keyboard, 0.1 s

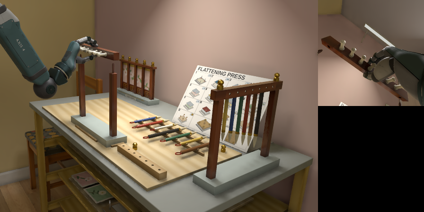R -243 122 1143, 68 0 73, -1 -100 1, 21, tips 16 29 124, 23 66 125, 5 65 125. Base. Camera 462, 1 28 96, 100 -5 0

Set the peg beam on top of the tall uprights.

> f1 x15
